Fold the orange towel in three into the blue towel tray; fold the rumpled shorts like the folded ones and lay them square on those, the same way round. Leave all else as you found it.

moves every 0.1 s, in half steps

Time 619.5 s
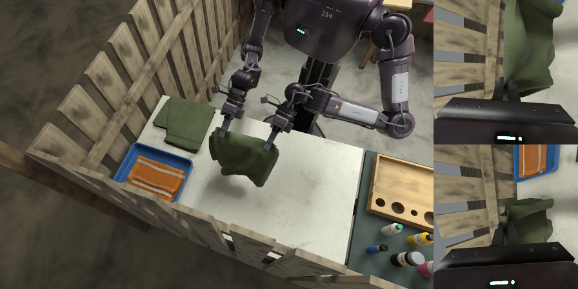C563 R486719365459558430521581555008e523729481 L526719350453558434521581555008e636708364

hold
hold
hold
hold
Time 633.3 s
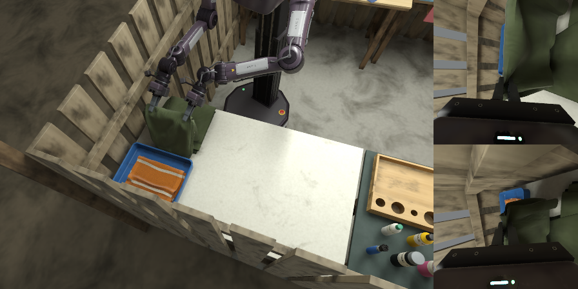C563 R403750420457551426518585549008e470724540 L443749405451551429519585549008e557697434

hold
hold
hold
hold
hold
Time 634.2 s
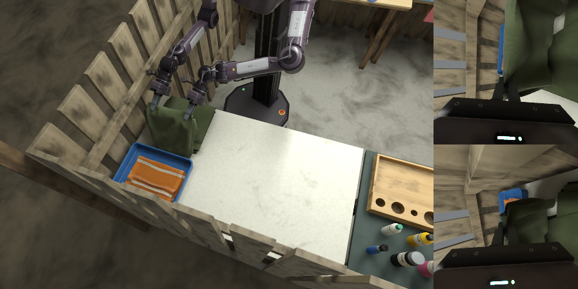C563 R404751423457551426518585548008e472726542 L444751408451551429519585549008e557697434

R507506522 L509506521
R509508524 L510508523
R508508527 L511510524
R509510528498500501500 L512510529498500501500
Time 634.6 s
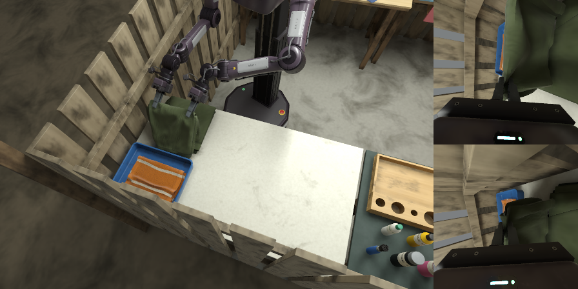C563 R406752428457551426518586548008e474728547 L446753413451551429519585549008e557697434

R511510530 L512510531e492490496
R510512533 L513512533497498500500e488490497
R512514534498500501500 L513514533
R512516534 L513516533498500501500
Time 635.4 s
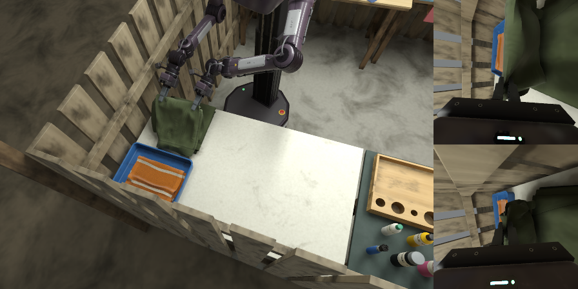C563 R410759441457549424518587546008e481732559 L451759425450549428518587547008e553695434

R509516528 L511514527498500501500
R509514528498500501500 L511516527
R509516528 L511518527
R510518525 L511518527
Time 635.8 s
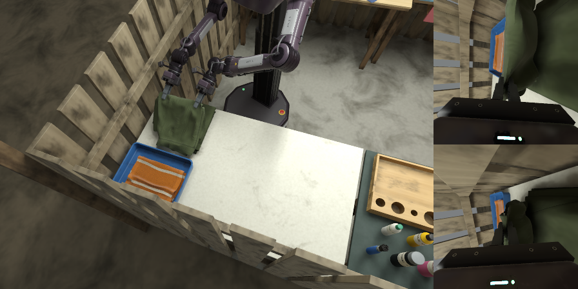C563 R412763447457549424517587546008e483732565 L453763431450548428517587546008e550694435

R509520524498502501500 L513518526497498500500
R509520524 L511520524
R507522525498500501500 L509522524
R508524527 L510524525498500501500
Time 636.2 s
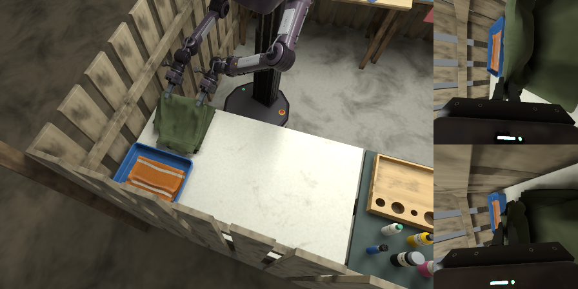C563 R414767452456548424517587545008e485733570 L454767436450547427517588545008e546695437

R509524524498500501500 L510524525
R509524524 L510524523
R507524522498500501500 L510524520
R508526519 L509524521497500500500
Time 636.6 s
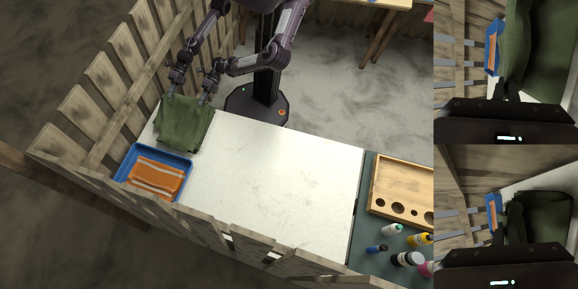C563 R416773456456547423516588545008e487732574 L456773441450546427516588545008e543697439

R506526518497502500500 L508524519
R506524518 L506524518
R506524518498500501500 L508524517
R505524516 L508524517498500501500
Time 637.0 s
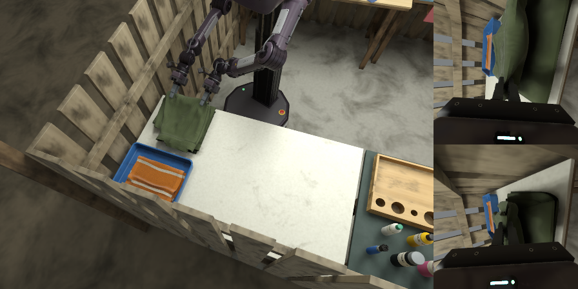C563 R417778460456546423517588544008e489732576 L457778445450546427516588544008e540699443

R505524516498500501500 L507524515
R505524516 L507524515
R506522513498500501500 L507522512
R504520512 L507522512497500500500
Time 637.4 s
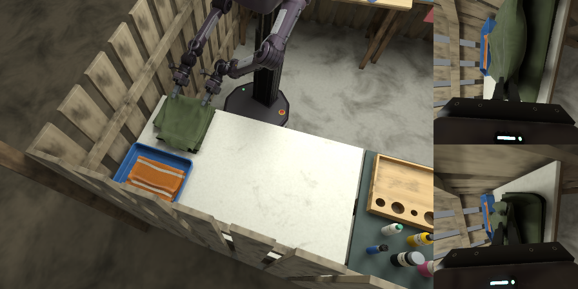C563 R418783463456545422516589543008e489732578 L458783447450545426516589543008e538702446

R503520510 L506520511
R503518510498500501500 L505518509
R505516509 L505518509
R505518509 L506518511
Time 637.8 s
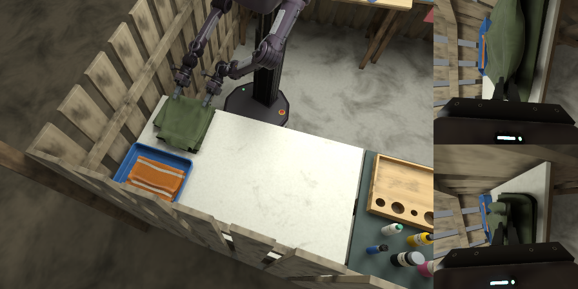C563 R419787464456545422516589542008e489732578 L459788449450544426516589542008e537704449

R503518508498502501500 L506516508498500501500
R502514506 L505516506
R502514506 L505516506
R502512506497500500500 L504514505
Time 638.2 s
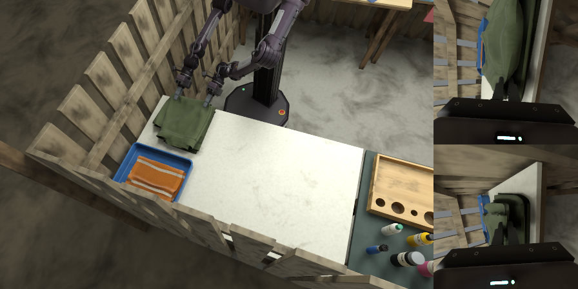C563 R419791466455544422516590541008e490732578 L459791450449543426515590541008e536706452

R501508504 L502508503
R500504503500500500500
R500502500
hold
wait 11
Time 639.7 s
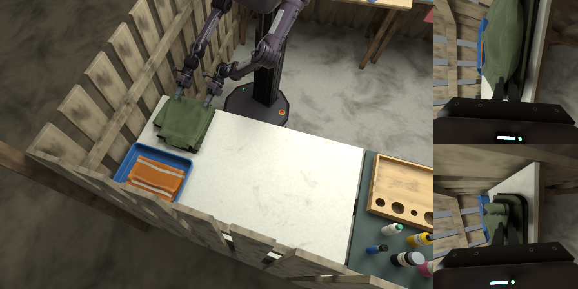C563 R419791466456543422516590541008e489732578 L459791451449543425515590541008e536707453

R500496500500500500510 L502500499499500498510
R499494498500500500518 L503496498499500498518
R499492498 L502492496
R499490498500500500523 L501492494502498499517
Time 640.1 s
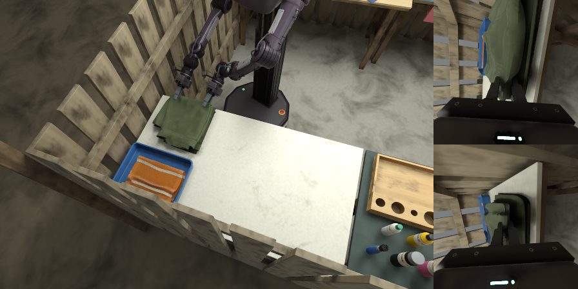C563 R419790466456543422516590541017e489732578 L459789450449542425515590540029e535706452

R500492497 L502498499
R500492497e495500504 L502498499
Re494500502
hold
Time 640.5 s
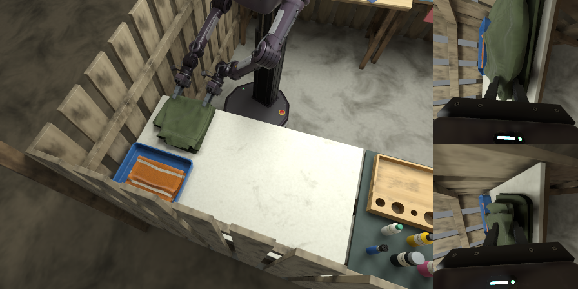C563 R418789465456544422516590541031e489732579 L459789450450543425516590541030e536706451

R504500505498500501500 L504500505498500501500
R506500511497500502500 L506500511497500502500
R508500517497500502500 L508500517
R509500518 L509500521498500501500
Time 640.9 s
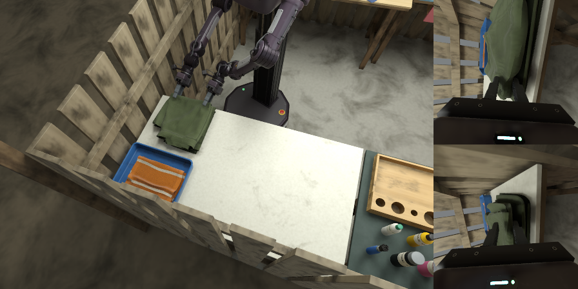C563 R420789468455542421515591540031e490732581 L460789452449541424515591539030e534705452

R508500517498500501500 L509502521498500501500
R507498515496500501500 L508502519498500501503
R508500517 L508502519
R506500518500500500503 L508502519
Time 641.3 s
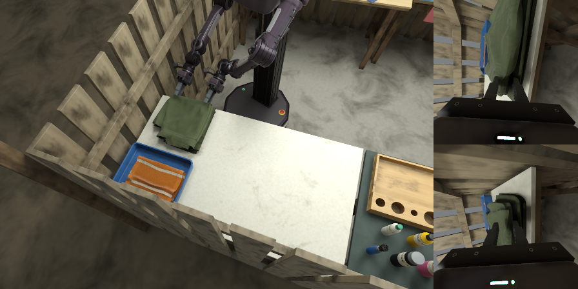C563 R421789471455540420515591538031e492731584 L462789456449540424514591538031e532706454

R508500519 L508500519
R508500519500500500505 L508498519500500500503
R508498519 L508496519
R509496521 L508496519
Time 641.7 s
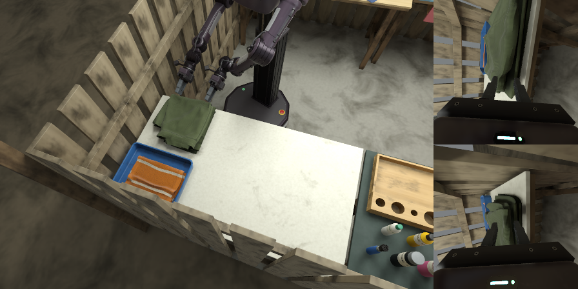C563 R422788475455541420515591538036e493730587 L463788460449540424514591538036e531705456

R510496520 L509496521
R510496520498500501504 L509496521500500500505
R508494519 L509494518
R506494518500500500503 L508494517
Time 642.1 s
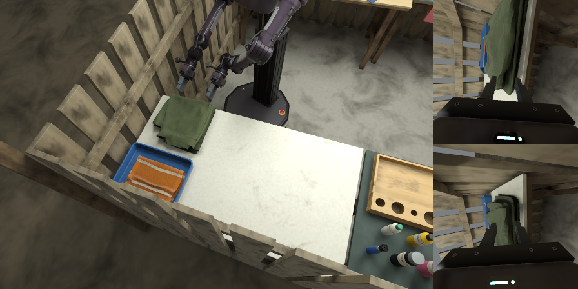C563 R424787479455540420514591538043e495729591 L465787464449540424514591538041e529705457

R507492515 L507492515
R507490512502500499503 L506490513500500500505
R508486514 L507486512502500499500
R507482512503500500503 L508482514503500498503
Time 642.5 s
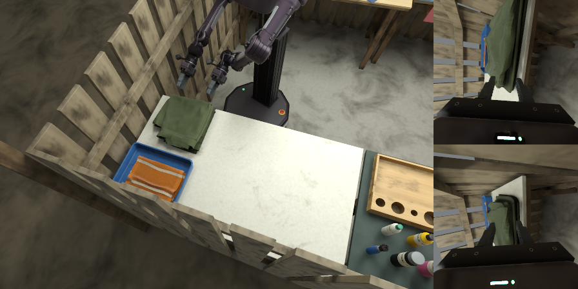C563 R425785482455541421515591539049e497728594 L466785467449541424515591539049e527703457

R507480512504500499500 L507478512504500499500
R507476509506500498503 L507476509506500498503
R507474509506500498500 L507474509506500498500
R507472509506500498504 L507472509506500498504
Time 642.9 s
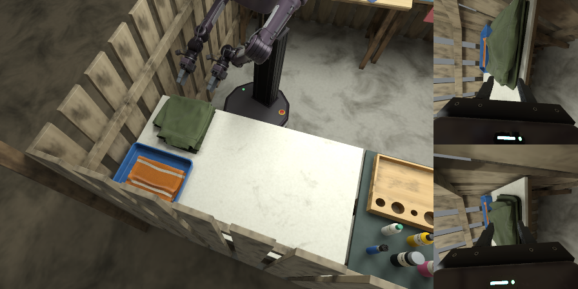C563 R426779484456546423516589543056e499726597 L467779469450545426517589543056e527699453

R507468509509500498500 L507470509506500498500
R508470507509500498500e501494514 L505470506506500498500
R505480503 L504480502504500499500
hold
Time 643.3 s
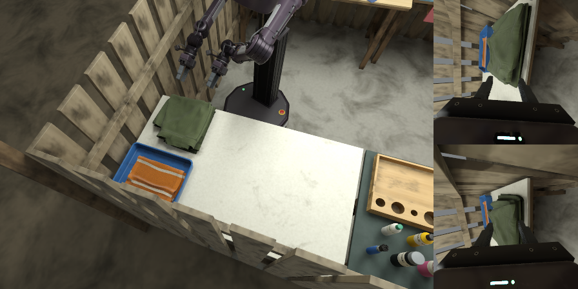C563 R427774485457550425517587547056e500725600 L468774470450549428518587547056e527696449

hold
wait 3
L504502502
hold
hold
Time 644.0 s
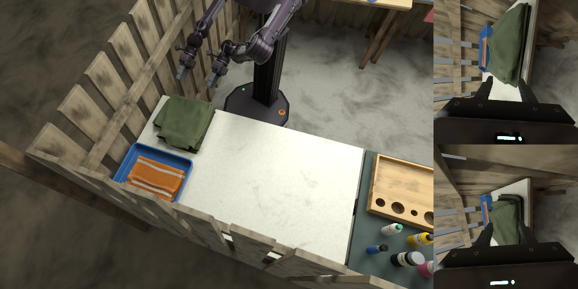C563 R427774485457549425517587547056e500725600 L468774470450549428518587547056e527696450

hold
hold
hold
hold
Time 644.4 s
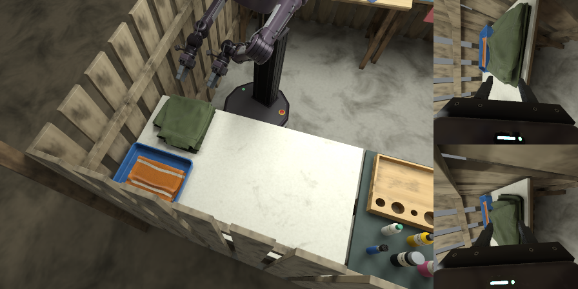C563 R427774485457549425517587547056e500725600 L468774470450549428518587547056e527696450

hold
hold
hold
hold
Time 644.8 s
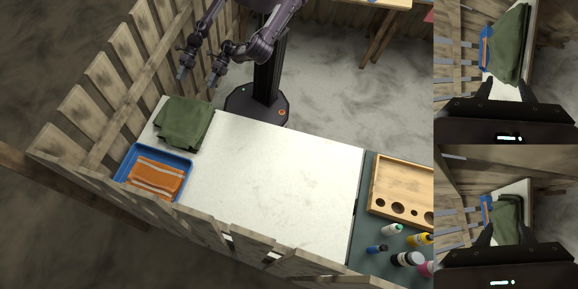C563 R427774485457549425517587547056e500725600 L468774470450549428518587547056e527696450

done
